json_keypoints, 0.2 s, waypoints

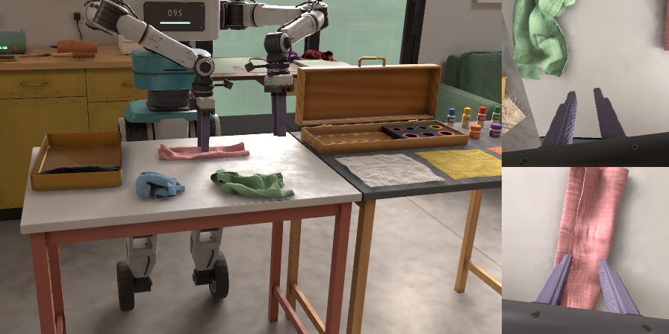R 378 50 36, 0 0 -100, 100 2 0, 44. L 560 243 125, 22 1 -97, -97 -1 -22, 28. Base. Camera 2111 -300 618, -90 27 -35, 27 96 3
{"right": {"points": [378.0, 49.5, 156.1, 345.9, 49.2, 36.0, 410.3, 50.3, 36.1]}, "left": {"points": [533.6, 242.6, 242.1, 536.9, 243.0, 119.7, 584.1, 243.5, 130.6]}, "base": [0.0, 0.0, 0.000]}

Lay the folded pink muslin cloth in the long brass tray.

{"right": {"points": [377.9, 49.2, 143.1, 345.9, 49.2, 23.0, 410.3, 50.3, 23.1]}, "left": {"points": [549.8, 247.5, 241.0, 560.7, 248.4, 119.1, 607.1, 248.9, 132.8]}}
